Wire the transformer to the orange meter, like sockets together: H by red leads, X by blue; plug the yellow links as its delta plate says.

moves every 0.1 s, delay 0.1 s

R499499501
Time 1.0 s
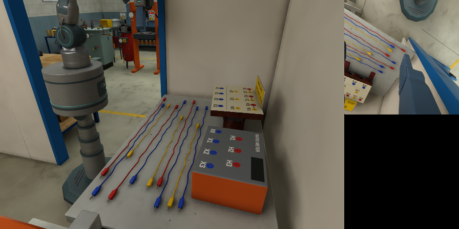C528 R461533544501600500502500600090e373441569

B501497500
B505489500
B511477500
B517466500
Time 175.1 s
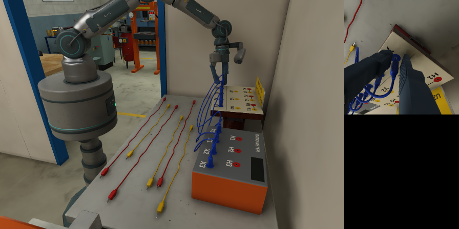C528 R562593506509597478599495516019e471488515

R499494499496500499500
R499491498494500498500
R498490498492500498500
R498492497492500499500
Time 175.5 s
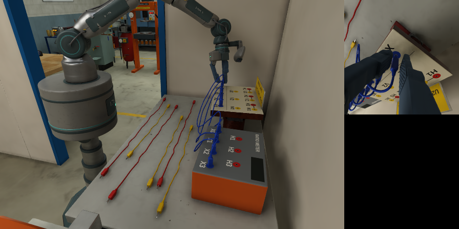C528 R562591506510596472599494516019e470487517

hold
hold
R499499499500500500481
hold
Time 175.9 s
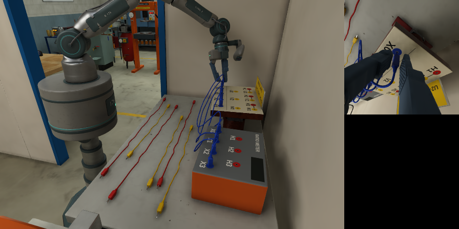C528 R562590505510594467599495516019e470487518

R498498500
hold
hold
hold
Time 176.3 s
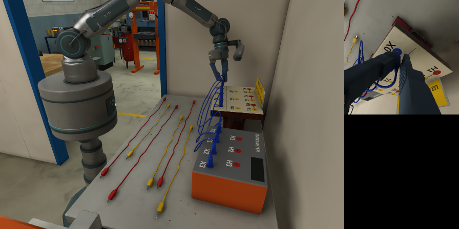C528 R562590505511594467599495516010e470487518

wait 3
R499497500
hold
hold
R499503500
R499508500
R498514500500500500500
R498518500
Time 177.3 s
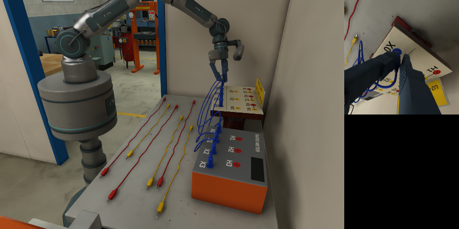C528 R562590505511593466599494516010e470487519

R498520500
R498521500
R498521499
hold
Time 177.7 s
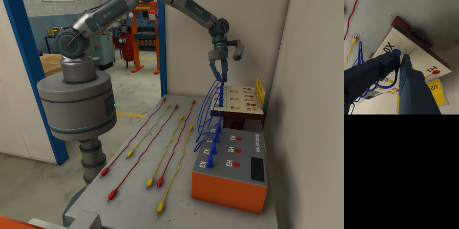C528 R562590506511593465599494516009e471488519

hold
R498524498
R498526498
R498527498
R498528498
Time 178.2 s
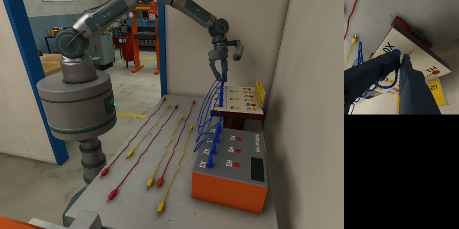C528 R562590506512593465598493516009e471489519

hold
hold
R498529497
R498530497
R498531497
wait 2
R498516497
R498503497
R498500497
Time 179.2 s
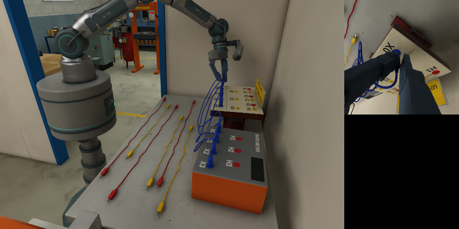C528 R562590506512593465598494516009e471489519

hold
R498500498500500499500
hold
hold
